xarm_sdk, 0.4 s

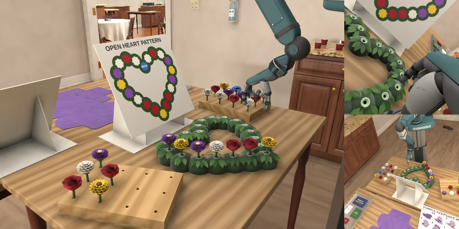R 291 -143 140, 0 0 -100, 82 -58 0, 42, tips 15 8 124, 15 86 125, 6 43 74. Camera 490 875 506, 9 -92 -38, -100 -9 -1
arm.set_servo_cartesian([290.9, -142.5, 139.8, -180.0, -0.1, 54.9])
arm.set_gripper_position(372)
arm.move_thumb(15.0, 7.5, 124.3)
arm.move_index(15.0, 85.9, 125.4)
arm.move_middle(5.8, 43.2, 73.7)

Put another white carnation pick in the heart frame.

arm.set_servo_cartesian([289.7, -240.4, 139.2, -180.0, -0.1, 41.2])
arm.move_thumb(15.0, 6.9, 124.3)
arm.move_index(15.1, 85.7, 125.5)
arm.move_middle(6.2, 43.4, 73.0)
